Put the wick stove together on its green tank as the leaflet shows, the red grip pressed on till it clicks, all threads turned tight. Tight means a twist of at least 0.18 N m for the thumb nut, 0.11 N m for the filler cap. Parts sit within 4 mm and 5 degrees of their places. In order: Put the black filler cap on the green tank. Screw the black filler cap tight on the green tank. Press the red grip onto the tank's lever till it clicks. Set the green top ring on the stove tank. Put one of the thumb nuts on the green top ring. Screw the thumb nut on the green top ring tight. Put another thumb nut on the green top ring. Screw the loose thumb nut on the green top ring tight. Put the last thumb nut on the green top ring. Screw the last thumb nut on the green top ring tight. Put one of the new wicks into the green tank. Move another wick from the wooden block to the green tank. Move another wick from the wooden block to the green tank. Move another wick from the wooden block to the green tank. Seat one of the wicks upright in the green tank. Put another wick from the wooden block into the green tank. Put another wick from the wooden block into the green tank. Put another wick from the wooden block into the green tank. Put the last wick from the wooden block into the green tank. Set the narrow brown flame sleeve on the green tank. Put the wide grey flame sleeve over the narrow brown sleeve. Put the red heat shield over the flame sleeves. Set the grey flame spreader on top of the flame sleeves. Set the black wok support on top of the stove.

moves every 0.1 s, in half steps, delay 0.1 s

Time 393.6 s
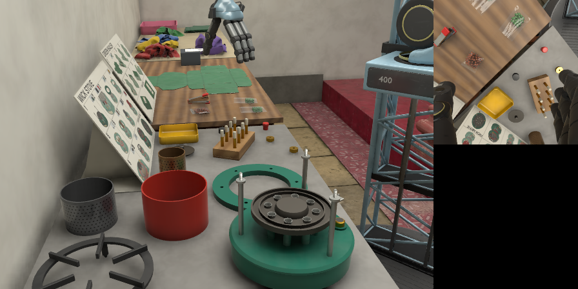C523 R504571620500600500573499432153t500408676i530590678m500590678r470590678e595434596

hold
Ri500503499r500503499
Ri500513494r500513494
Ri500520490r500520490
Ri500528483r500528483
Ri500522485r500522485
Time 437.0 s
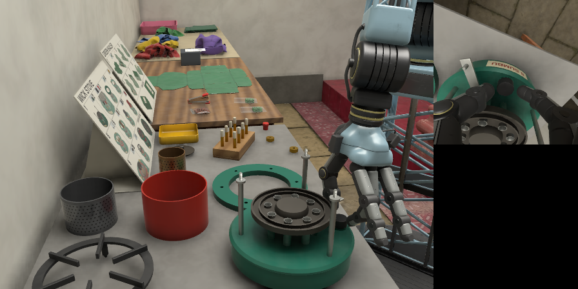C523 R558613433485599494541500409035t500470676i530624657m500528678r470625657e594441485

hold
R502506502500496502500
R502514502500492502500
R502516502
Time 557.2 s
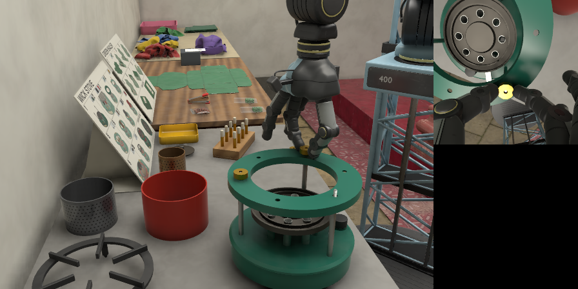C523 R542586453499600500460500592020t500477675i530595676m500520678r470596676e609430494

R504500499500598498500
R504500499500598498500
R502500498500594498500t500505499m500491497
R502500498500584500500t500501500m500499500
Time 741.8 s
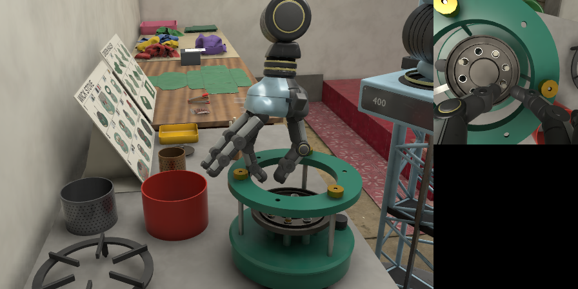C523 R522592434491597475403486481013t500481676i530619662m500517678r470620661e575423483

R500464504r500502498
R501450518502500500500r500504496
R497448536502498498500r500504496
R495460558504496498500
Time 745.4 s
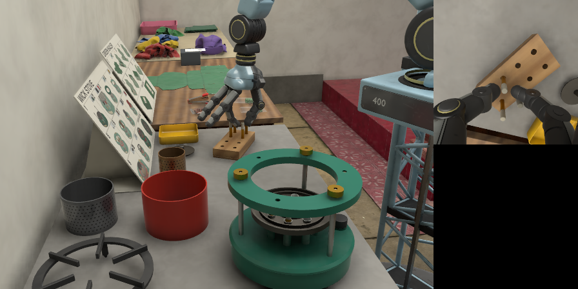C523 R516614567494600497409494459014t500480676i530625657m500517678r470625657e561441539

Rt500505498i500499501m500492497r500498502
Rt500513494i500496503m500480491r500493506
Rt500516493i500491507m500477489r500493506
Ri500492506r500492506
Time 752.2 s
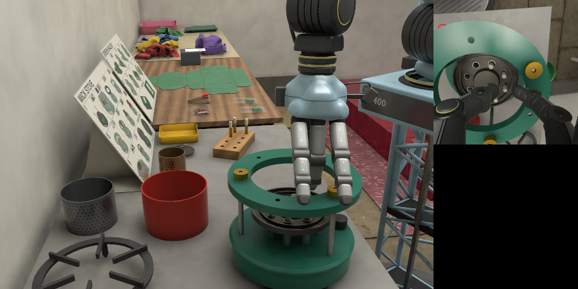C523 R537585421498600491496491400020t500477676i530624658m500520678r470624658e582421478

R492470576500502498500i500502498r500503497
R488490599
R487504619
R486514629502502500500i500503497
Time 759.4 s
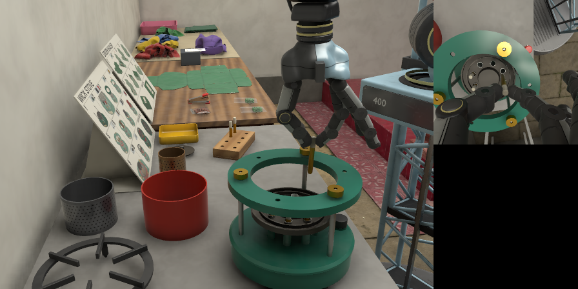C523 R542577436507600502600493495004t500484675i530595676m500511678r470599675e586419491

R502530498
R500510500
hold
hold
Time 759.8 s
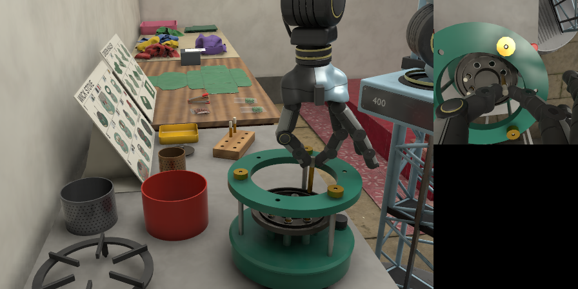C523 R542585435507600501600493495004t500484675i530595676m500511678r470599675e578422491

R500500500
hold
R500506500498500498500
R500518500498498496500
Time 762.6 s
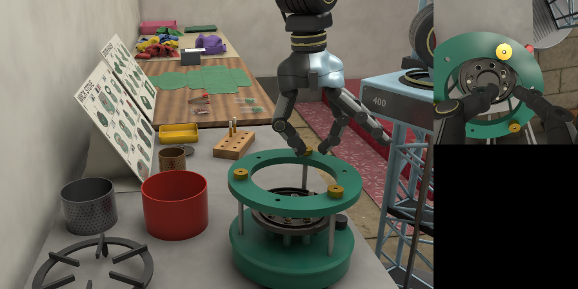C523 R541578438509600499599491488020t500477676i530624657m500521678r470624658e583420493

R483476565500542498500
R480490577500548500500
R479502587500554500500
R477514594500560500500
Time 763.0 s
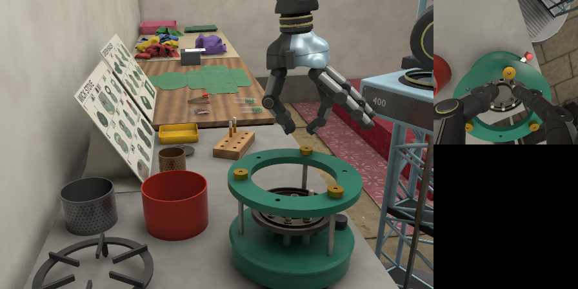C523 R537574452509600496591490459020t500477676i530624657m500521678r470624657e595417494

R472520600502564500500
R474524604502566500500
R474524604502566500500
R474524604502566500500
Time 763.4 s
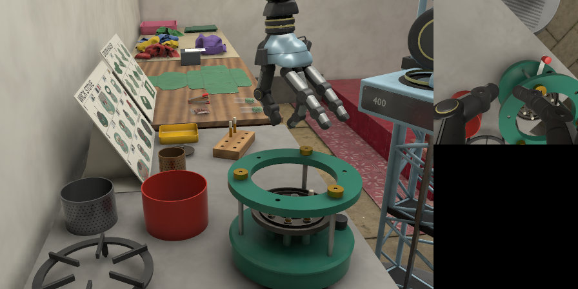C523 R532578473507599492563489423020t500477676i530624657m500521678r470624657e596417498

R474522602502566500500
R474522602502566500500
R474524602502566500500
R474524602504566500500
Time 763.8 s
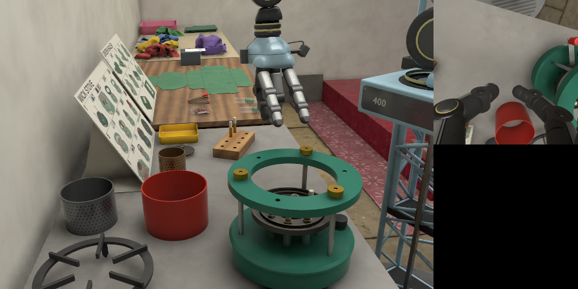C523 R527583494503599489520489403020t500477676i530624657m500521678r470624657e592419505

R474524602504566500500
R474522602502566502500
R474524602502566502500
R474524602502566500500
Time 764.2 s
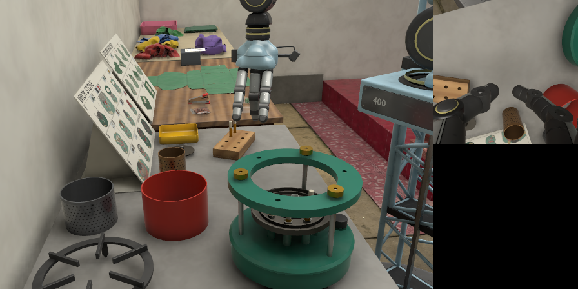C523 R521588515498599490473490404020t500477676i530624657m500521678r470624657e586421513

R472524600502566500500
R472524600502566500500
R474522602502566500500
R472522602502566498500
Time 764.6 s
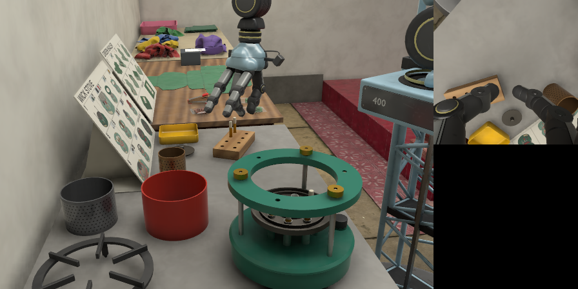C523 R516593536494600492432490428020t500477676i530624657m500521678r470624657e579425520

R472524600502566498500
R472524598502566500500
R474522598502564500500
R477526590502558500500
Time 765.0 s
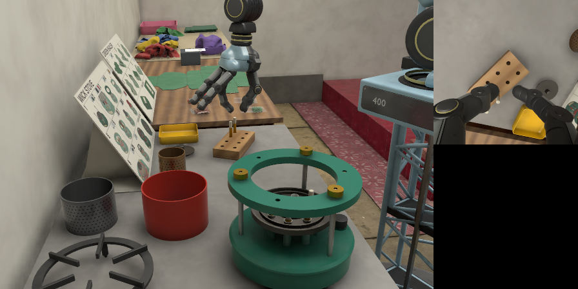C523 R511598557493600495406491467020t500477676i530624657m500521678r470624657e571431527

R478532573502548500500
R484536547502532500500
R492540523502514500500
R496532506502504500500
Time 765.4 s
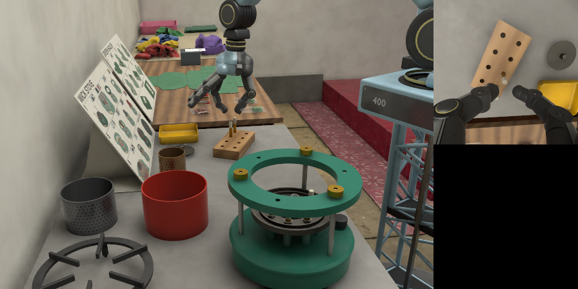C523 R507605571492600498400492497020t500477676i530624657m500521678r470624657e563437533

R498516500
hold
hold
R500504500
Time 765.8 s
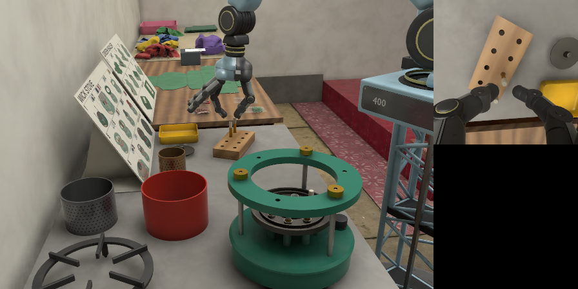C523 R507608571492600498400492497020t500477676i530624657m500521678r470624657e560440534

R498518500
R498532498t500502500m500499500
R498536498t500505500m500495500
R498530500
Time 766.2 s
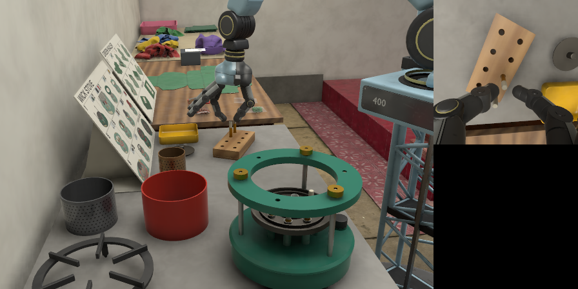C523 R507612571492600498400492497019t500478676i530624657m500520678r470624657e558442536

R500516500502500500500t500505500m500495500
Rt500505500m500495500
Rt500507497i500498502m500490496r500498502
Rt500501500i500501500m500499500r500501500
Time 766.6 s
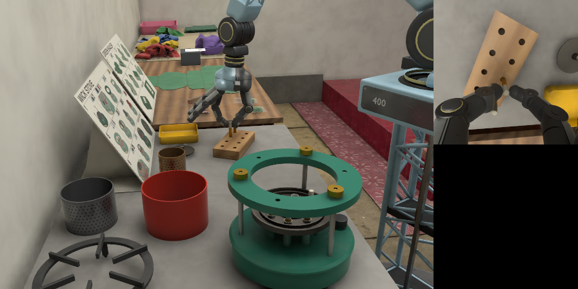C523 R506615571492600499400492497008t500484676i530624657m500514678r470624657e556444537

Rt500504499i500499501m500494498r500499501
Rt500509496i500495505m500486494r500495504
R500496500t500515493i500492507m500477489r500492507
R500484500t500514494i500491507m500480491r500492507
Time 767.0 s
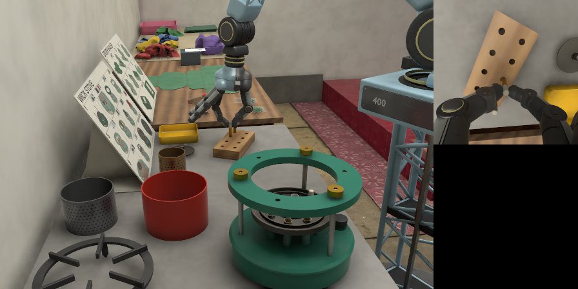C523 R506615571492600499400492497005t500485675i530620661m500512677r470619662e556444537

R500468498t500512495i500491506m500481492r500494505
R503452488500502500500i500493505r500494504
R504442474500504500500i500492505r500495503
R509444440500508500500i500492505m500482492r500497502
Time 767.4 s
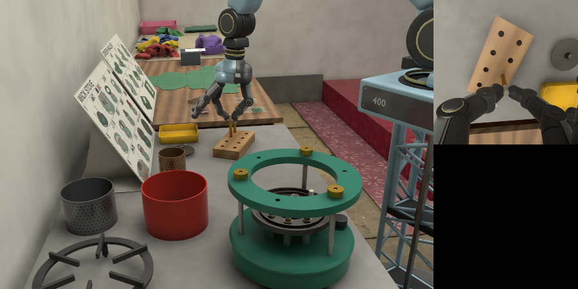C523 R507608569492600499400492498004t500486675i530611668m500512677r470609670e559440534

R513448407500512498500
R517452383500516498500t500511496i500494503m500483493
R520452375498516500500t500510496i500495502
R520454373498516500500i500495502m500484493e556458426
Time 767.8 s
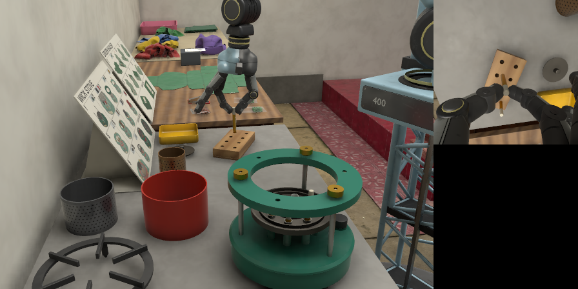C523 R509597550492600501401492507004t500485675i530602673m500512677r470605672e566431519

R520454375498516498500i500495502m500485493e565462445
R520454375500516498500t500509496i500495502e568464453
R520454373498516498500m500486494e568468447
R520452371498516500500e567472441
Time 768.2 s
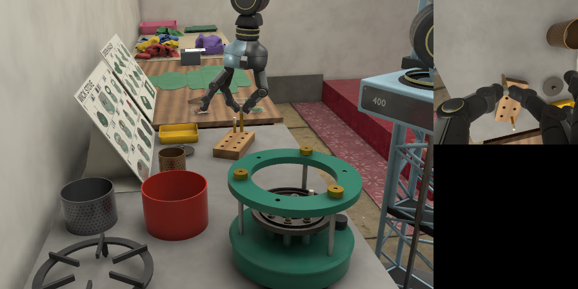C523 R514588525492600502402492519004t500485675i530596676m500512677r470605672e579423505

R518452369498516500500e567476443
R520452369498516500500
R520454371498516498500
R518454371498516498500
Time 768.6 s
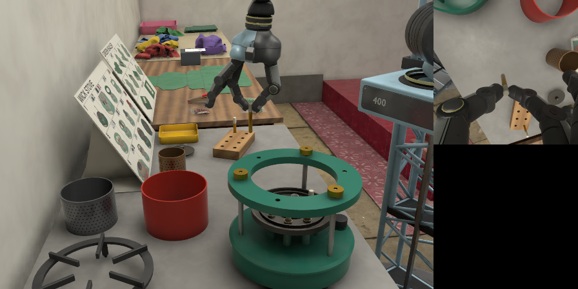C523 R518578498492600503405492530004t500485675i530595676m500512677r470605672e593417493

R516454371498516500500
R518456373498516500500
R518462377498516498500
R515474387498516498500
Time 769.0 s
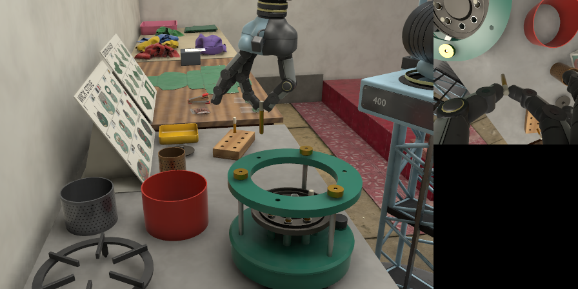C523 R521569475492600504409491540004t500485675i530595676m500512677r470605672e604415488

R512486399496514500500
R511500413496510500500
R510512423498508498500
R509528435498508498500
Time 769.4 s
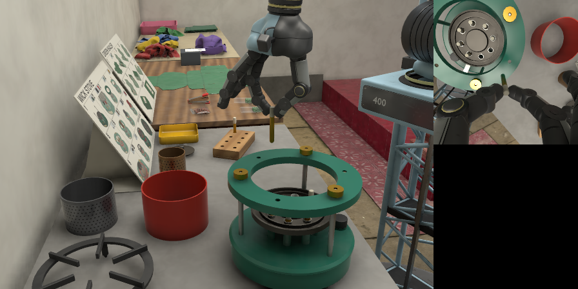C523 R525566452493600504414492550004t500485675i530595676m500512677r470605672e605415485

R506538446498508500500
R505552462
R504562474498502500500
R501564484498502500500
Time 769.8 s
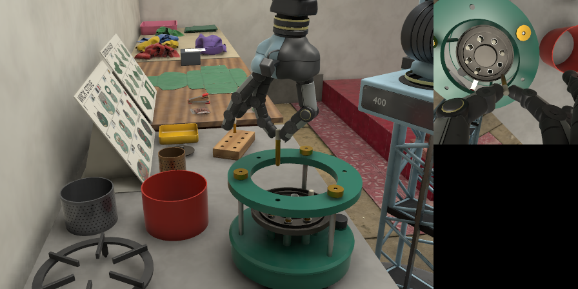C523 R526575442494600504416492553004t500485675i530595676m500512677r470605672e596417480

R500554494
R500532498
R502512500
hold
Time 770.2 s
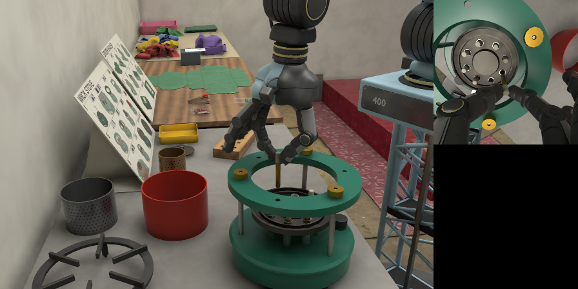C523 R526585440494600504416493554004t500485675i530595676m500512677r470605672e586420475

hold
R498512500502498502500
R500526500506498504500
R502528498
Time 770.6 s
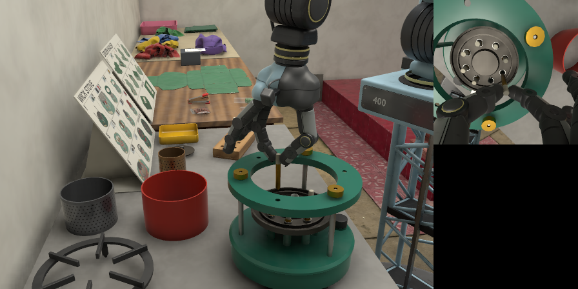C523 R526586441493600505416491554004t500485675i530595676m500512677r470606672e586420474

R500520498t500507498m500489496r500502499
R500514500t500502499m500496499r500501500
R500514502t500499500m500501500
R500508500
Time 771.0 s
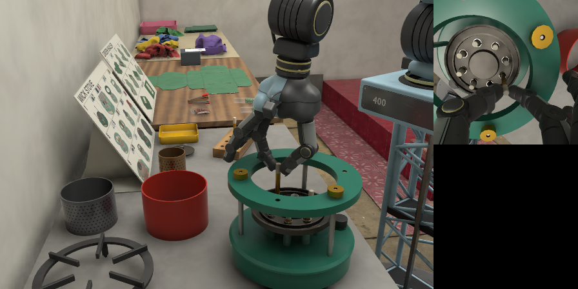C523 R527591440492599506416490553005t500485676i530595676m500513678r470607671e582422471

Rt500499500
Rm500500499
Rt500498500m500501500
Rt500498499
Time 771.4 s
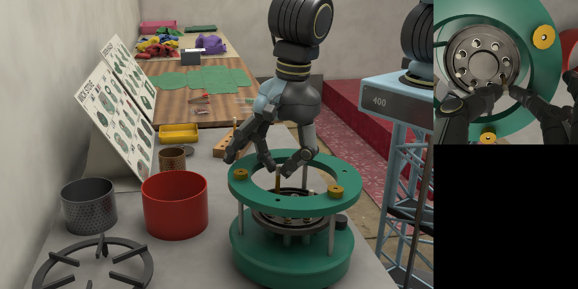C523 R527591440492599506416490553008t500483676i530595676m500514678r470605672e581422470

Rm500501500
Rt500499500i500511494m500502500r500508495
Ri500520489r500512492
R500494500t500497501i500520488m500504500r500509494
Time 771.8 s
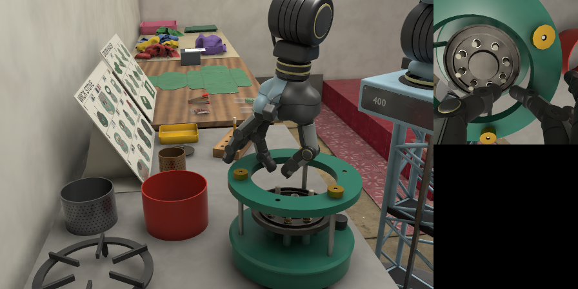C523 R527591440492599506416490553012t500481675i530600673m500516678r470608670e581422470

R500480500t500496500i500515490m500505500r500511491
R500464506t500496500i500511492r500509493
R499452518t500497500i500508494r500509493
R495450534i500506495
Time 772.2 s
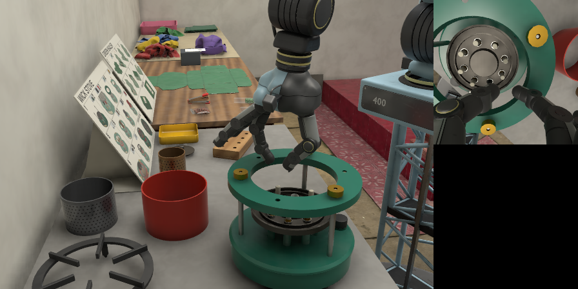C523 R527586441491599506416489553020t500478675i530620661m500520678r470621661e585421472

R494460554
R492476578500502498500r500501499
R488494597
R487510613r500502498
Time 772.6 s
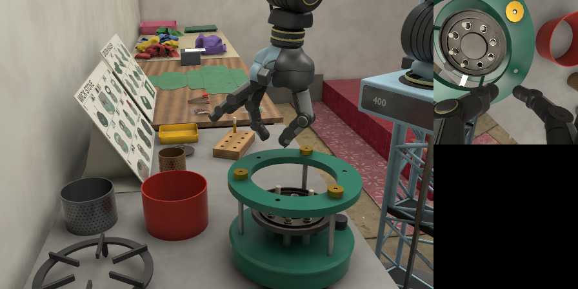C523 R525579454492600506416490554021t500477676i530624657m500521678r470623658e594418480

R484518623500502500500
R486522629
R484524633e475506540
R484524633502502500500
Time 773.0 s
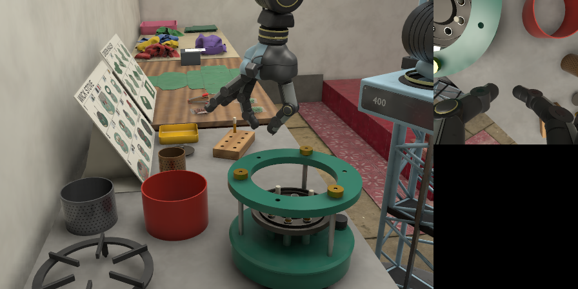C523 R522583479492600505417491555021t500477676i530624657m500521678r470623659e592417486

R483526641
R483526645500504500500
R483524635
R484522631
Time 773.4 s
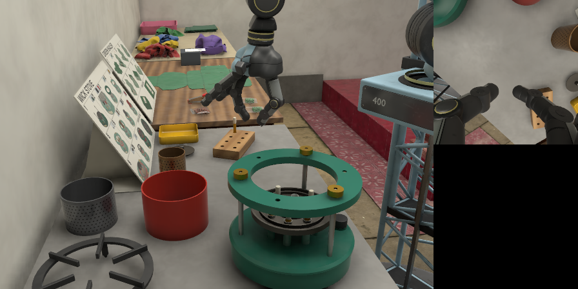C523 R519588506493600504418492556021t500477676i530624657m500521678r470623659e585420495

R486524633502502498500
R484524633
R484524633
R486524631500502500500
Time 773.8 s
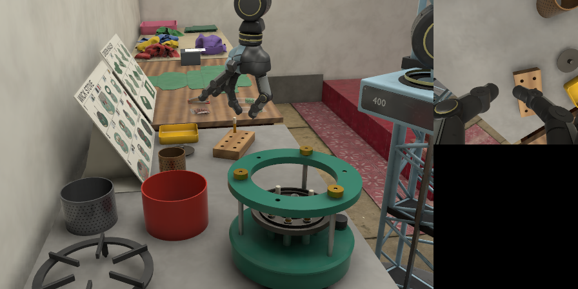C523 R516593534494600504418493557021t500477676i530624657m500521678r470623659e577424508

R486524631e473530584
R484524633e477532584
R484522631502502500500e480536581
R486524621e480538573
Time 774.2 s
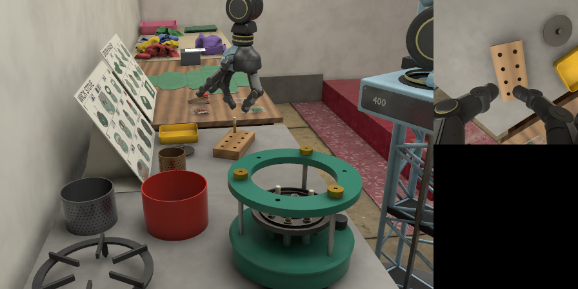C523 R512598561495600503418494558021t500477676i530624657m500521678r470623659e571430525

R488530601
R492536572500502500500
R495540538
R497534514
